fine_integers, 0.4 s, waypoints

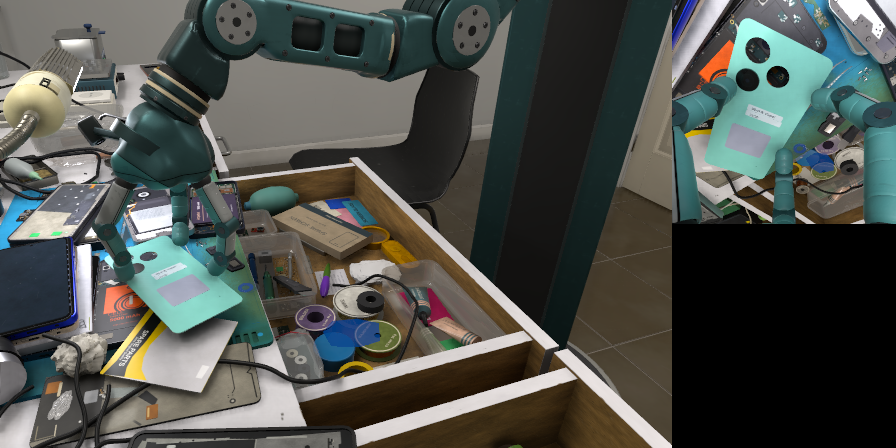R 543 -347 135, 2 -5 -100, -90 44 -4, 76, tips 0 -54 155, 30 18 152, -43 25 152. Camera 886 5 425, -79 -37 -48, -43 90 1
54340,-34687,13523,16548,-26592,779,7560,0,-5362,15480,3033,1751,15244,-4300,2483,15247

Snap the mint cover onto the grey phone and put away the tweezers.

45764,-43884,13362,14251,-28008,513,6097,0,-4160,15409,2744,1600,15198,-4141,2385,15242
